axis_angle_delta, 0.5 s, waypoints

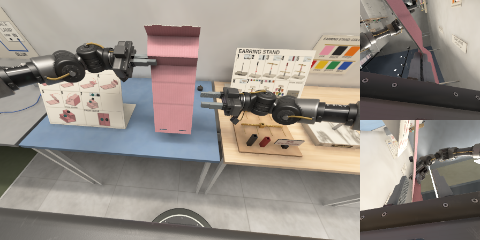R 517 -53 1066, 1 100 0, -100 1 6, 49. L 563 129 1183, 0 -100 0, 90 0 43, 2. Base. Camera 127 6 1401, 64 5 -76, 8 -100 0

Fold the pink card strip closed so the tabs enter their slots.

right position: -2.9 0.0 -10.0; rotation: 0.00 1.00 0.02 19.2; gripper: 5.3
left position: 0.0 0.0 0.0; rotation: 0.18 0.98 -0.07 0.1; gripper: 0.0
base: 0.0 0.0 0.0
